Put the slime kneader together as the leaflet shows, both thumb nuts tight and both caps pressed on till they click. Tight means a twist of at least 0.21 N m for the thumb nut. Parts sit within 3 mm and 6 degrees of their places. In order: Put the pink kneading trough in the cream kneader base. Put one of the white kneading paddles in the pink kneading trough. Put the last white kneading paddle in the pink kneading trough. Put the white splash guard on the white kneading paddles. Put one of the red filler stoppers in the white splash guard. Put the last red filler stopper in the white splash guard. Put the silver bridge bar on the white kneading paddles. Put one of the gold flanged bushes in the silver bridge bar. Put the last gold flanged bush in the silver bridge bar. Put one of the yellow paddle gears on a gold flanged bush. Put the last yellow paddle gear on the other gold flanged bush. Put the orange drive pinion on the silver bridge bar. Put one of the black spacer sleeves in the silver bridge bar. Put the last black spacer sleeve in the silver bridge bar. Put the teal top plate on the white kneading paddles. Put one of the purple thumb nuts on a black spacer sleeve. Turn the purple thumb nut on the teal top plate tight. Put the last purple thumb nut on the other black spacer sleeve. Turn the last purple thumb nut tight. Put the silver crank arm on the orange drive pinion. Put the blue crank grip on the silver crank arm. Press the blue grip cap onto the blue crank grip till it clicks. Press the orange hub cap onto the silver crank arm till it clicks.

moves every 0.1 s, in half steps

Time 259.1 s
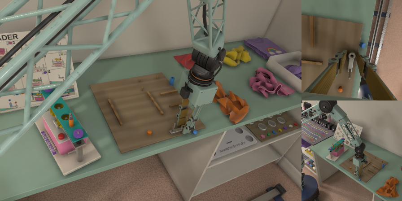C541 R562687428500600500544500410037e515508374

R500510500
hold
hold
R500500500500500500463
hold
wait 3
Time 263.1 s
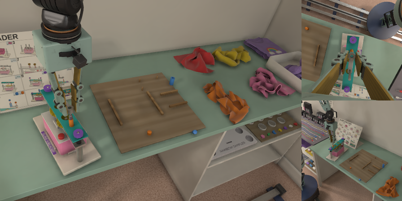C541 R457637388500600500419500441024e443447338

hold
R501504502501504502500
R501510502501506502500
R500514500
R497516499
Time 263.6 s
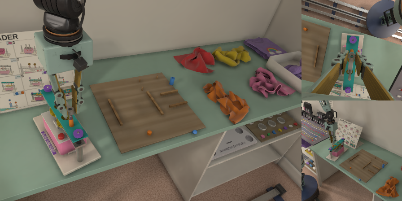C541 R457640389499600501418500443024e444448340

R500516500
R501518502
R500518500
R500520500
R500518500
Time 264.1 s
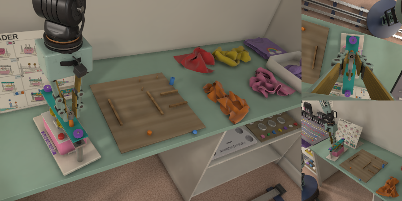C541 R457644389499600501418500443024e445450345

R500516500
hold
hold
hold
R500502500500500500512
hold
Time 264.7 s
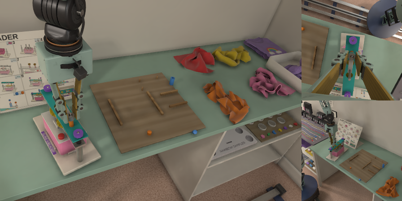C541 R457646389499600501418500443024e445451346

hold
hold
hold
hold
R500492500
R500480500
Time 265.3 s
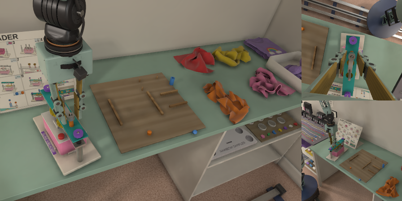C541 R457646389499600501418500443037e445451346

R501468502
R501460504
R512462515
R528468534
R551478560
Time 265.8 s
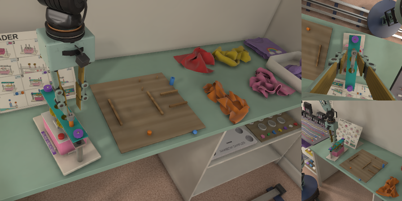C541 R459636392499600501418500443037e444447339

R570484582
R581488595
R586492602499498498500
R587498606
R589502605
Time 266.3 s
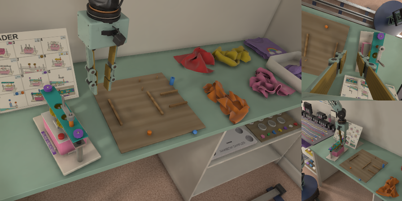C541 R479633415498600499418498442037e454455350

R590504607
R589506605
R590510607
R589514605505498496500
R589516605
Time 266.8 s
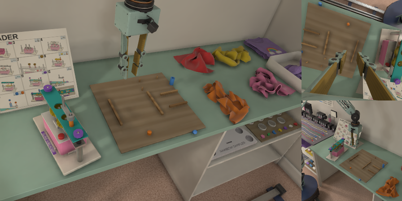C541 R502635442498600498419497442037e467469365

R589520605
R589524605
R587528606505498496500
R589530603
R587536604
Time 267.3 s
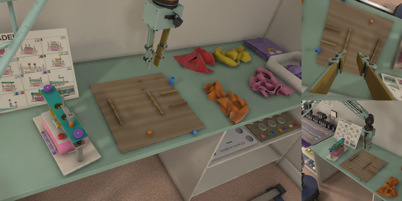C541 R524640468498600498419497441037e481491382

R585542600
R583548599504498494500
R578554592
R571560584
R563566576
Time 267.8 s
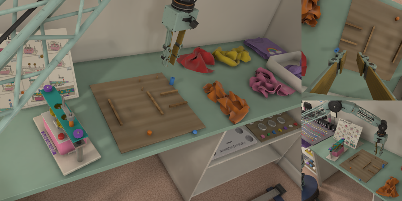C541 R544651492498600497420497440037e493522398

R556576568
R546588559
R533584541
R518574525
R507552512
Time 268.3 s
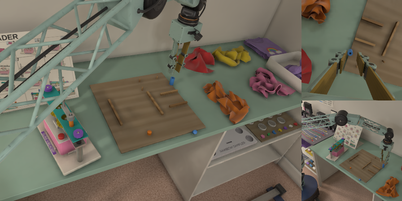C541 R555670504499600498420497440037e500552407

R502534506
hold
R501504502
hold
hold
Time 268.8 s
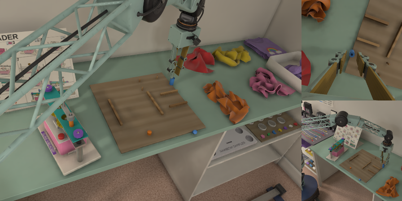C541 R555675505500600499420500440037e500553407

R498508501
R496518501
R496534501
R498542501
R500536500
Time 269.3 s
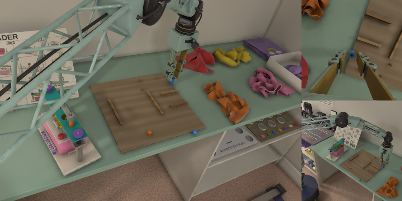C541 R555680505500600499420500440037e500557408

R500526500
R501510502
hold
R500500500
R499500498500498500463
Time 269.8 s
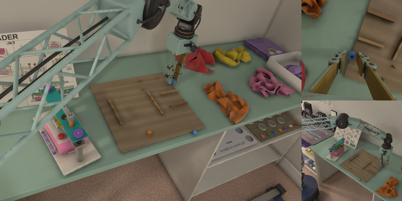C541 R555684505500600500420500440037e501559409

R500500500
hold
hold
hold
hold
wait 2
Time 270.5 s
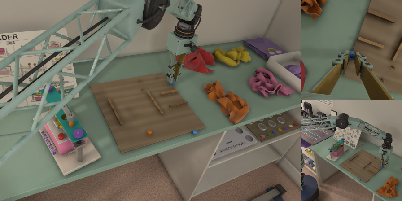C541 R555684505500600499420500439020e501559409

R500490500
R497478497
R486466486
R472462472
R454456453
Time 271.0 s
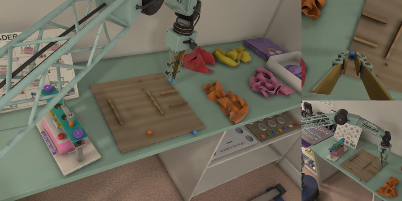C541 R551677501501600500420501439020e499549407

R440450439
R427446427
R421444421
R419444415493502503500
R416444414492500501500
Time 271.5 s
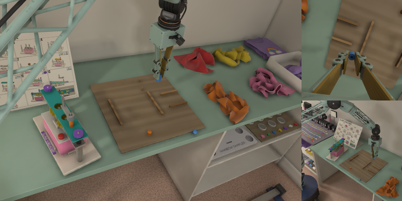C541 R532664482502600502420503440020e488514396

R413446411
R413446411
R415446411
R413448411491502504500
R411448412
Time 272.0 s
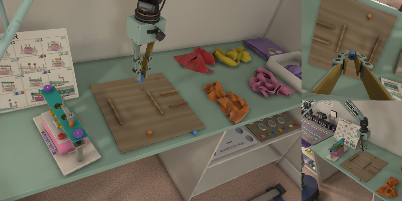C541 R509650459503600501420503440020e473487382

R413450413
R413452411493500503500
R413452411493500503500
R411452412
R411452414493500503500
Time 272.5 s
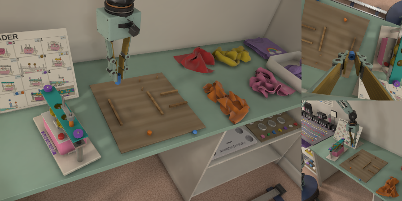C541 R486638436504600499420503440020e458466366

R413454411
R413454411493500503500
R410454410493500503500
R411456412493500503500
R415462417493500503500
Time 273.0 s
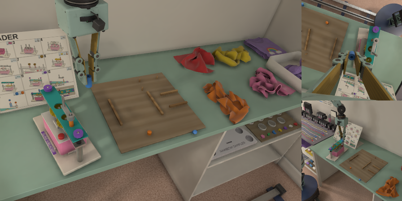C541 R464627413505600498420503440020e443451346

R423468422
R435476437
R448484449
R466496468
R481506484
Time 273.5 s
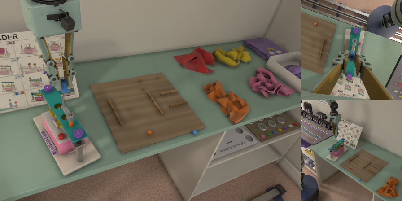C541 R450622399505600497420502439020e434443333

R492510497
R498506501496500501500
hold
hold
R499504503
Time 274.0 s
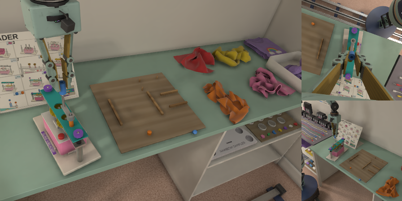C541 R449623399504600495420500440020e434444334

R498508505
R495510508
R493510509
R494510507503500501500
R498510505
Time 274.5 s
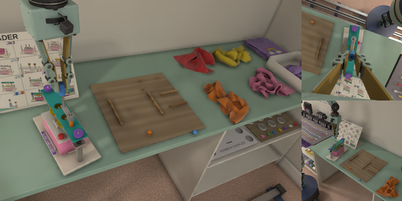C541 R448626401503600495420500440020e434445337

R501510502
R500512500
R499516498
R499522498
R500532500
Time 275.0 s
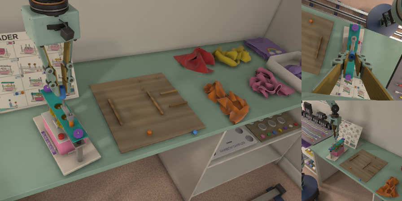C541 R448630401503600495420500440020e435447340

R501542497
R501544497
R502540499
R502528499
R502516499
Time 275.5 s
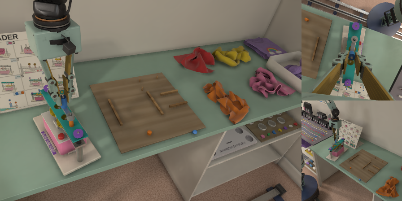C541 R448640401503600495420500440020e436451349

R499506498
hold
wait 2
R501502497500500500512
hold
hold
